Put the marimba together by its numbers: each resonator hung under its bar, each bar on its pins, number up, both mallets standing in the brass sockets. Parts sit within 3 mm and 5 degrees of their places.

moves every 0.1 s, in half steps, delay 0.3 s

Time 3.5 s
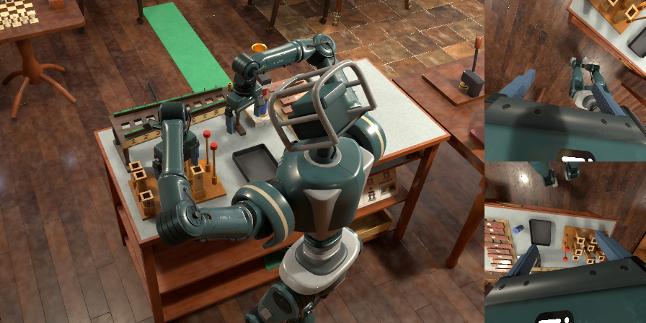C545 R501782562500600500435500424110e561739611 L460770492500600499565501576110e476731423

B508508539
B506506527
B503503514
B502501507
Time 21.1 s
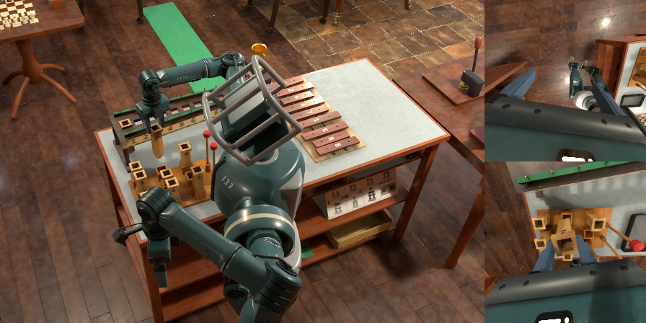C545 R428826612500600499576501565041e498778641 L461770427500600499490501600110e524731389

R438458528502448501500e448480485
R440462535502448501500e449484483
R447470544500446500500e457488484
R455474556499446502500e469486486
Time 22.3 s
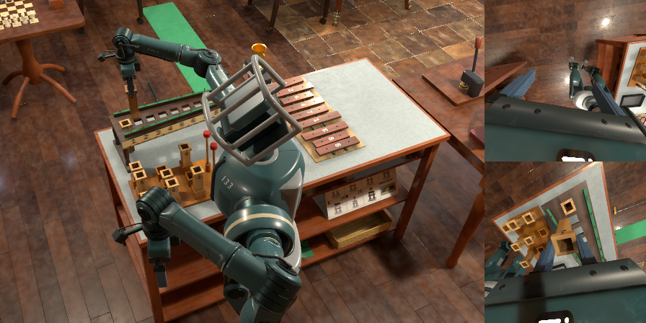C545 R406810648500600500463501593041e478772635 L461770427500600499490501600110e524730389

R499518502
R500506500
hold
hold
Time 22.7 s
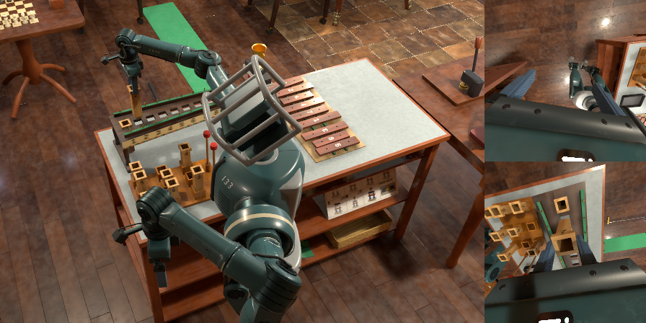C545 R406815651500600500454500589041e478773636 L461770427500600499490501600110e524730389

hold
R499508497
R499516497
R499524497
R498530499
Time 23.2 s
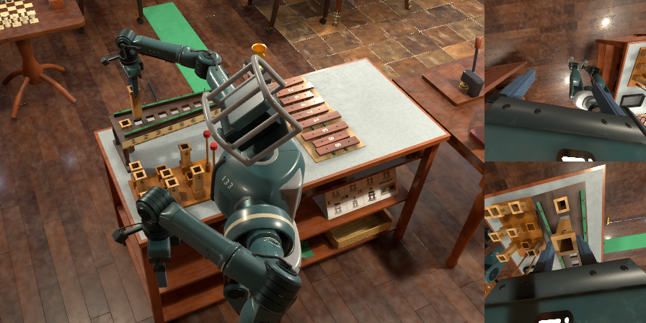C545 R406817651500600500455500589041e478773636 L461770427500600499490501600110e524730389

R500536500
R500542500
R500554500
R500566500
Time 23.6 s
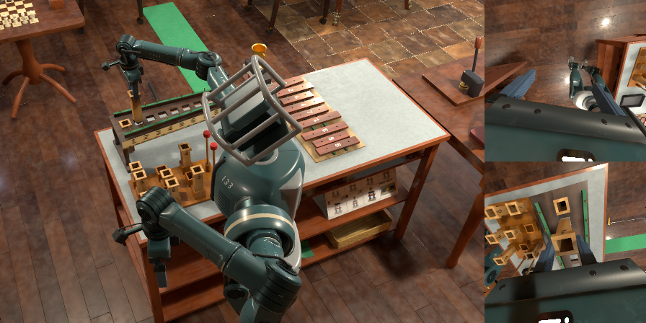C545 R406823651500600500454501589041e479775636 L461770427500600499490501600110e524730389

R499572502501500503500
R497572501
R498572499500500500500
R497570501
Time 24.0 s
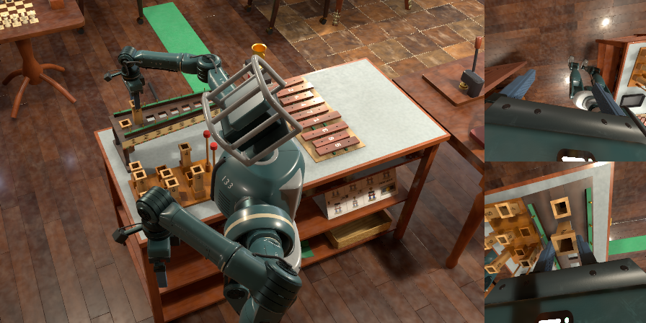C545 R406837651500600500454500589041e480778636 L461770427500600499490501600110e524730389

R497554501
R498534499
R500520500
R497510501
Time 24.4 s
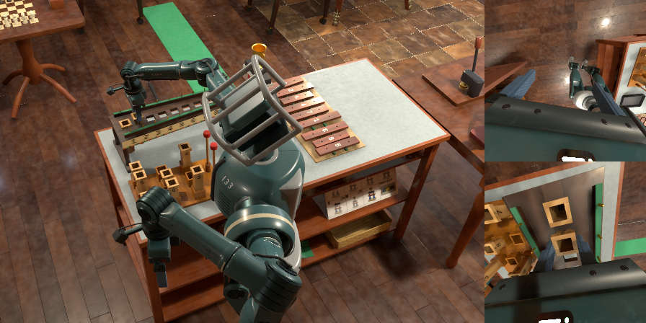C545 R406852651500600500454501589041e478782635 L461770427500600499490501600110e524730389

R497504501
hold
hold
R498502499500500500510
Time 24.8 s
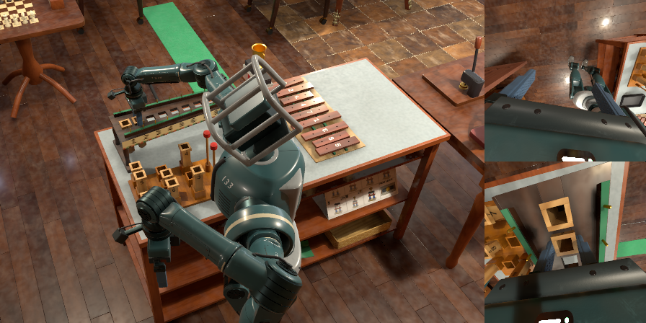C545 R406854651500600500454500589041e477783635 L461770427500600499490501600110e524730389

R498502499502500501509
R500500500
hold
R502494501
R500472500
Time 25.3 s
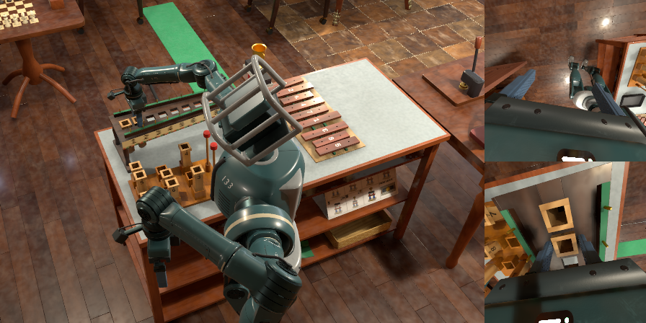C545 R405855651500600500454500589050e477783635 L461770427500600499490501600110e524730389

R501450498498504499506
R509438486498516499500
R520438471500532500500
R533456446500544500500
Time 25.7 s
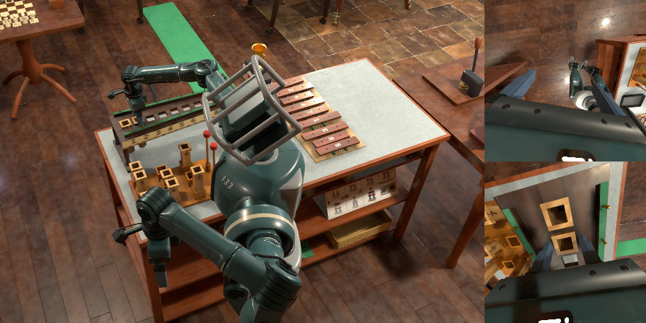C545 R405850651500600500455500589050e478781636 L461770427500600499490501600110e524730389

R544476425500550500500
R549490416500552500500
R550500414498552499500
R551506412498554499500
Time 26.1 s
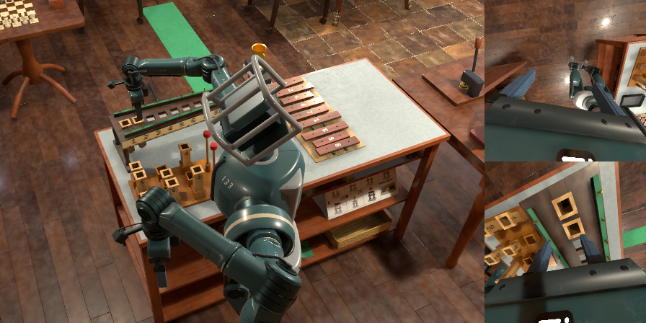C545 R411839642499600500480500598056e488779639 L461770427500600499490501600110e524730389

R551510412498554499500
R552510413498554499500
R551510410498554499500
R551510410499554497500
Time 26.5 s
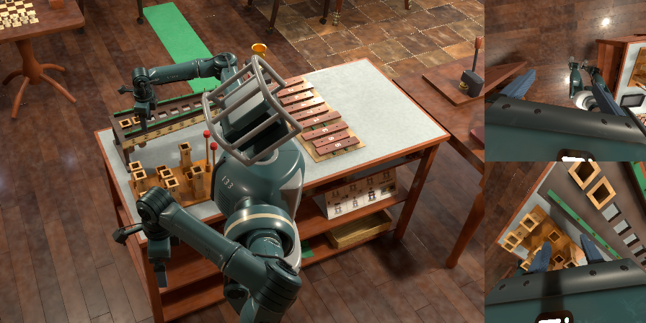C545 R423839620499600501525500597056e496778641 L461770427500600499490501600110e524730389

R551510410499554497500
R551510412498554499500
R551510412498552499500
R547514415500552500500
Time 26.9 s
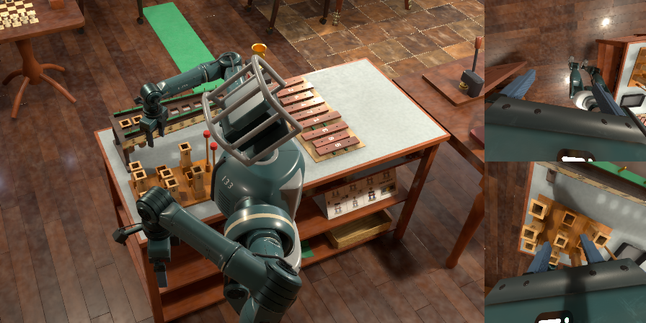C545 R433841603499600501558500581056e497779641 L461770427500600499490501600110e524730389

R544520425500548500500
R530522449498536499500e472500494 Le502500501
R517522472498522499500
R504512489498510499500
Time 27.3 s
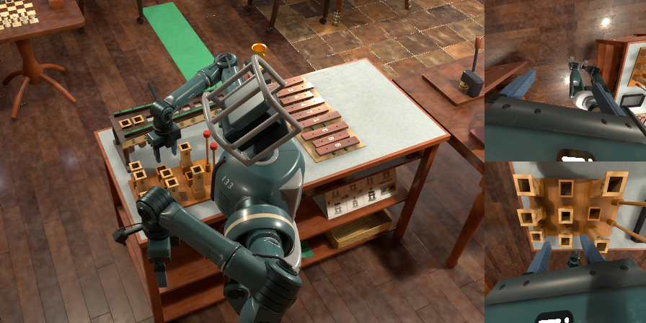C545 R444843584499600501585500553056e492780640 L461770427500600499490501600110e524730389

hold
R500500500
hold
B499500500
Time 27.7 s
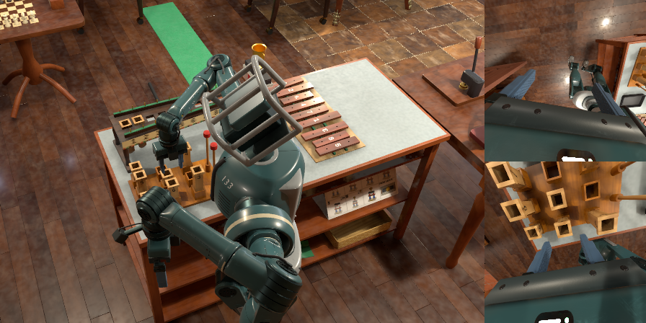C545 R447847578500600500592500540056e489780640 L461770427500600499490501600110e524730390

B491497500
B477491500
B464486500
B457484500
B459485500
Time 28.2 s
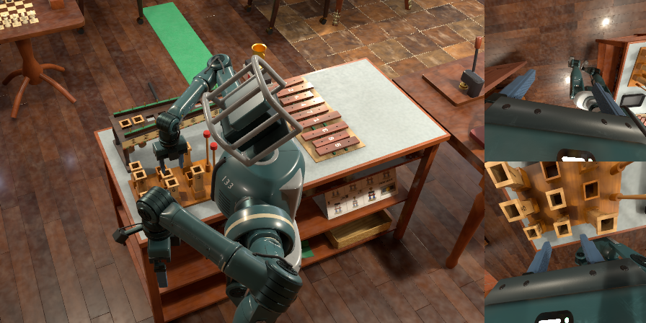C545 R449847579500600500592500540056e493780642 L463770428501600500490501600110e528730392

B469489500
B485494500
hold
hold
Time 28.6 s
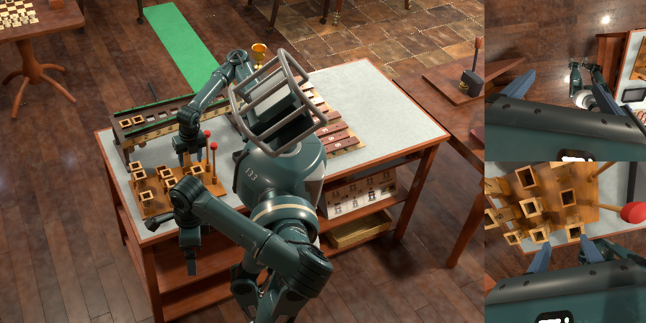C545 R467847588500600500592500540056e510780650 L481770437500600499490501600110e545730400

hold
hold
hold
hold
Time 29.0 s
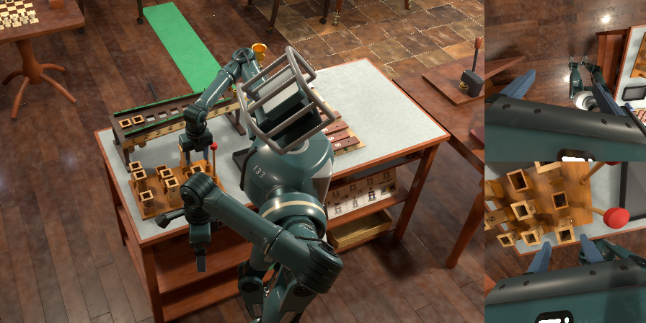C545 R468847588500600500592500540056e511780650 L482770438501600499490501600110e545730400

hold
hold
R501524496
R502546494
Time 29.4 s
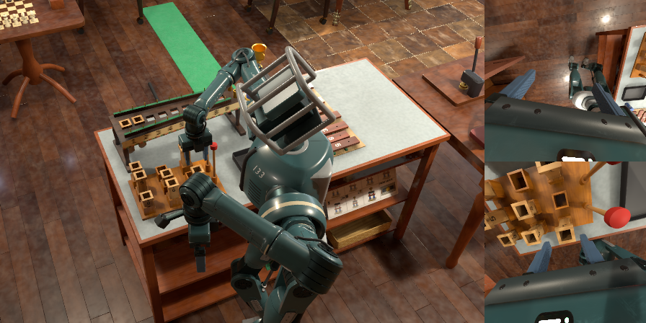C545 R469847589500600500592500540056e511780650 L482770438500600499490501600110e545730400

R501544496
R501534498
R500528500
R500526500
